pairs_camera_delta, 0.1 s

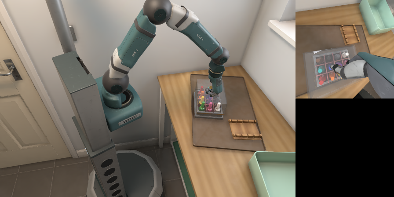R 313 -46 1114, -27 19 94, 39 92 -7, 0, tips 57 43 117, 21 47 120, 5 45 116. Base. Camera 908, -2 -70 -71

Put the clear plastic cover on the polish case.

position x=+2 y=+1 z=+3 rotation rx=+0.3 ry=+0.2 rz=-0.2 thumb thumb_x=-7 thumb_y=+3 thumb_z=+2 index index_x=+0 index_y=-2 index_z=-1 middle middle_x=+0 middle_y=+0 middle_z=+0 | base forward=+0 left=+0 turn_left=+0.0
